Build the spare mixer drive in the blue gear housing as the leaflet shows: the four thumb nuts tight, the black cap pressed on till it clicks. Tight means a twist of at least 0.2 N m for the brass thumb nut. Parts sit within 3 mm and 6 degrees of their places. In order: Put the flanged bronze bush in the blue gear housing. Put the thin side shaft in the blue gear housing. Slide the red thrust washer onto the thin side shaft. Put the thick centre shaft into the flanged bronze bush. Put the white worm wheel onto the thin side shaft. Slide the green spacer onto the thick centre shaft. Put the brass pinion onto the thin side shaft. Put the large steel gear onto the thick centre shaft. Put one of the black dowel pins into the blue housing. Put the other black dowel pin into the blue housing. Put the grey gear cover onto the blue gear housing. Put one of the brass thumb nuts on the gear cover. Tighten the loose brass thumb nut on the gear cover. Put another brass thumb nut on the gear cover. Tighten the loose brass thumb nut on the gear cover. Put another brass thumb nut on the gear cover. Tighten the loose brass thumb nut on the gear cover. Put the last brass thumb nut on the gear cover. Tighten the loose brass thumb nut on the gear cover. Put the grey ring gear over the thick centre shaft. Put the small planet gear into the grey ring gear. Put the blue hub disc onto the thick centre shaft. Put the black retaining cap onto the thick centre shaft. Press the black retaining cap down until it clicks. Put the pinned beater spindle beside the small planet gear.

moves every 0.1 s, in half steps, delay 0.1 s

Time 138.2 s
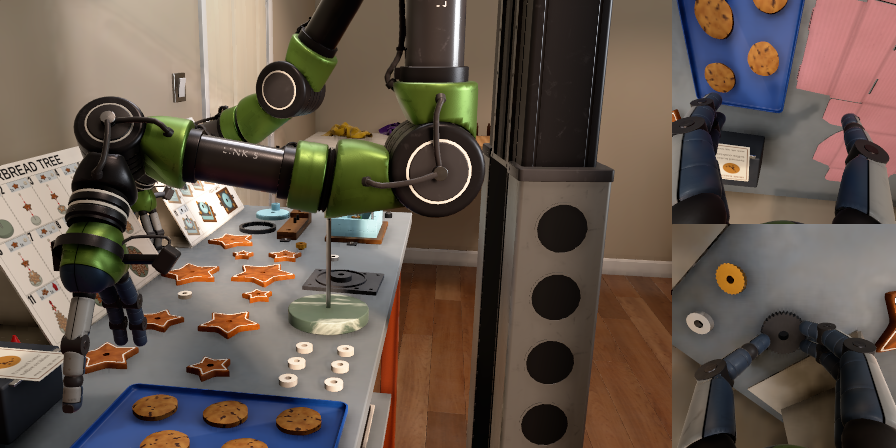C514 R392604610500600500577500437032t500476645i512525647m488525647e480515567 L439579416500600500493500400126t500575645i512426647m488426647e527529437

R503468497500498500500
R502464499
R502464499
R503466500
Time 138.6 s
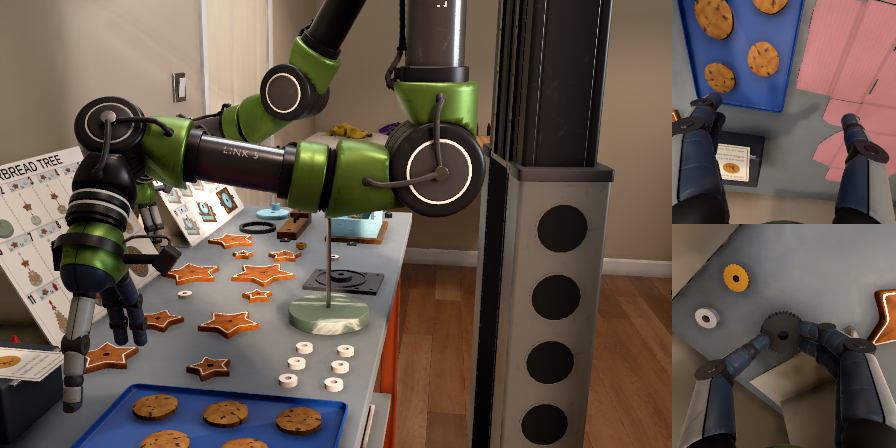C514 R392600610500600500578500437032t500475645i512525647m488525647e481517566 L439579416500600500493500400126t500575645i512426647m488426647e527529437

R503474500
R502480499
R502486499
hold
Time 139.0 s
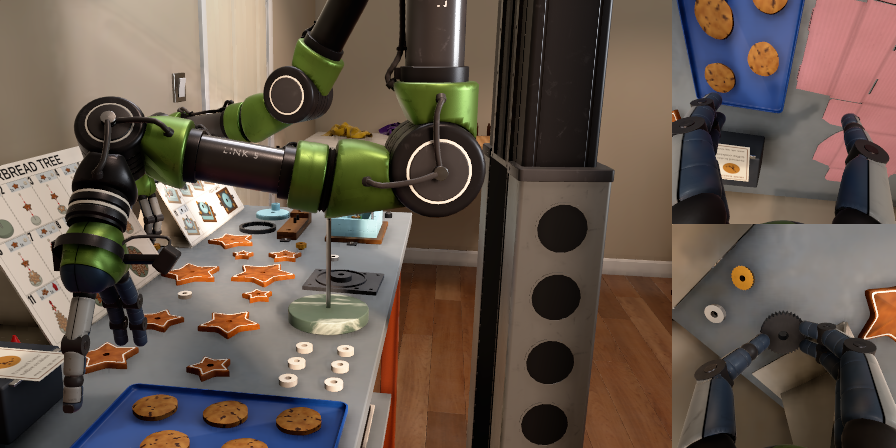C514 R392596610500600500578500437032t500475645i512525647m488525647e483517565 L439579416500600500493500400126t500575645i512426647m488426647e527529437

hold
hold
R506484500500502500500
R511472504500504500500
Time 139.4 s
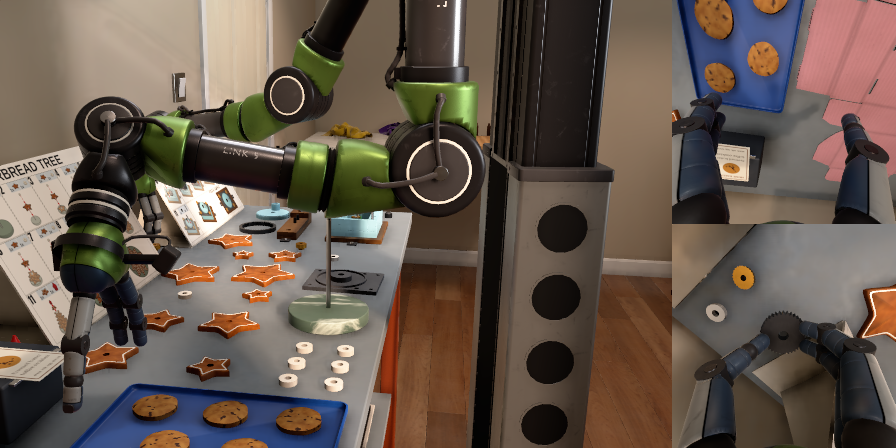C514 R392595610500600500578500437032t500475645i512525647m488525647e483517565 L439579416500600500493500400126t500575645i512426647m488426647e527529437

R529456512500508500500
R548446522500510500500
R577442536500516500500
R597440548500520500500
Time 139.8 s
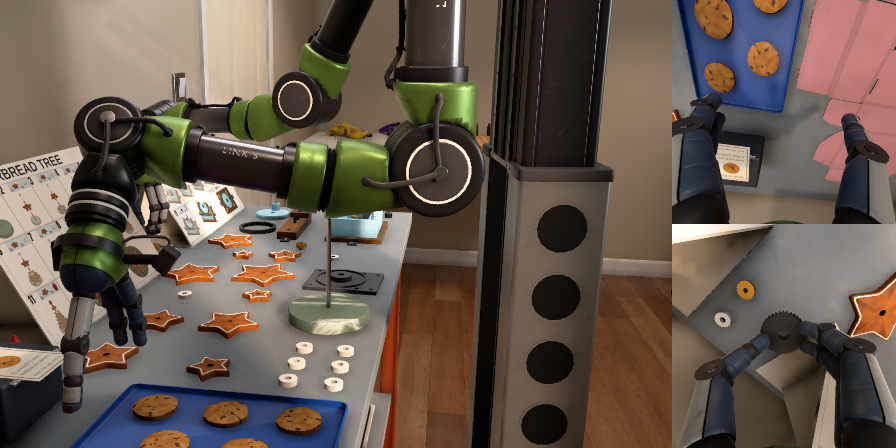C514 R397589612500600500575500434032t500475645i512525647m488525647e487519564 L439579416500600500493500400126t500575645i512426647m488426647e527529437

R619446558500526500500
R630452564500530500500
R637460566500534500500
R641464568502536499500
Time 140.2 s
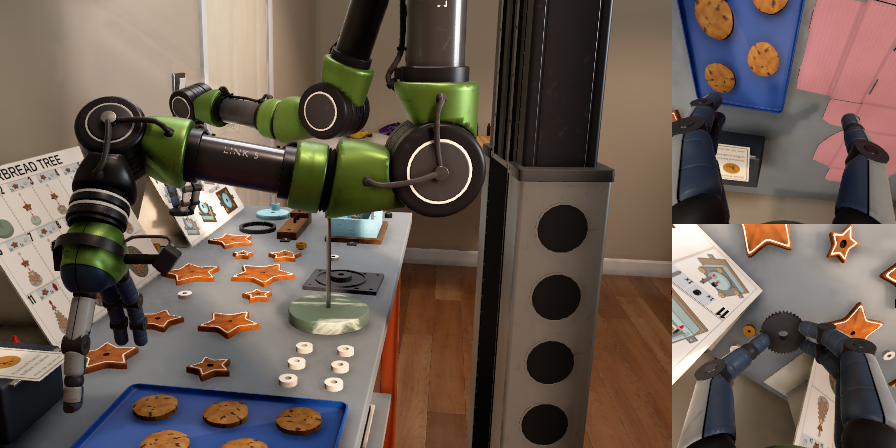C514 R416580622500600500565500424032t500475645i512525647m488525647e499524563 L440579416500600500493500400126t500575645i512426647m488426647e527529437

R643470569500538497500
R643474569500540497500
R644478571500540500500
R644480571500542500500
